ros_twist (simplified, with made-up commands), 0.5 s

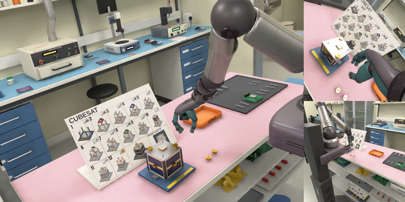R 471 169 1016, -1 0 -100, 89 45 -1, 28, tips 15 25 124, 24 69 125, 6 68 125, -10 41 66, -21 39 59. Base. Camera -223 833 1585, 73 -55 -41, -64 -75 -14

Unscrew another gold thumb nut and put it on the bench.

twist: {linear: {x: 0.057, y: 0.137, z: -0.001}, angular: {x: 0.02, y: -0.02, z: -1.08}}
gripper: {position: 0.028}
thumb: {thumb_x: 0.000, thumb_y: 0.000, thumb_z: 0.000}
index: {index_x: 0.000, index_y: 0.000, index_z: 0.000}
middle: {middle_x: 0.000, middle_y: 0.000, middle_z: 0.000}
ring: {ring_x: 0.000, ring_y: 0.000, ring_z: 0.000}
little: {little_x: 0.000, little_y: 0.000, little_z: 0.000}
cmd_vel: {linear: {x: 0.000, y: 0.000}, angular: {z: 0.000}}
